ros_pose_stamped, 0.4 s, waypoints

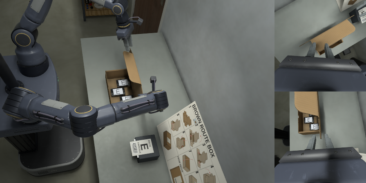R 615 -191 241, 0 58 -82, 100 0 -1, 30. L 579 80 329, 23 -25 -94, -56 -82 8, 30. Base. Camera 341 -722 1177, 21 51 -84, 97 -22 12
right_pose: {position: {x: 0.6153, y: -0.1910, z: 0.2412}, orientation: {x: -0.676, y: -0.672, z: -0.211, w: 0.216}}
right_gripper: {position: 0.0295}
left_pose: {position: {x: 0.5794, y: 0.0799, z: 0.3292}, orientation: {x: 0.943, y: -0.283, z: 0.149, w: 0.089}}
left_gripper: {position: 0.0300}
base: {forward: 0.0000, left: 0.0000, turn_left: 0.000}

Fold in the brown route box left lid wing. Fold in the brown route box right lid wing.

right_pose: {position: {x: 0.6154, y: -0.1908, z: 0.2410}, orientation: {x: -0.676, y: -0.672, z: -0.211, w: 0.216}}
left_pose: {position: {x: 0.5998, y: 0.1376, z: 0.2916}, orientation: {x: 0.829, y: -0.501, z: 0.190, w: 0.159}}
